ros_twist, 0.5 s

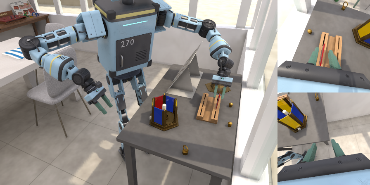R 382 -346 175, 47 35 -81, 59 -81 -1, 50. L 577 287 110, 37 -53 -77, -82 -58 1, 32. Base. Camera 1179 -611 806, -72 42 -55, 52 85 -4

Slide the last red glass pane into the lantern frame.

right_twist: {linear: {x: 0.000, y: 0.000, z: 0.000}, angular: {x: 0.00, y: 0.00, z: 0.00}}
right_gripper: {position: 0.050}
left_twist: {linear: {x: 0.000, y: 0.000, z: 0.000}, angular: {x: 0.00, y: 0.00, z: 0.00}}
left_gripper: {position: 0.000}
cmd_vel: {linear: {x: 0.000, y: 0.000}, angular: {z: 0.000}}
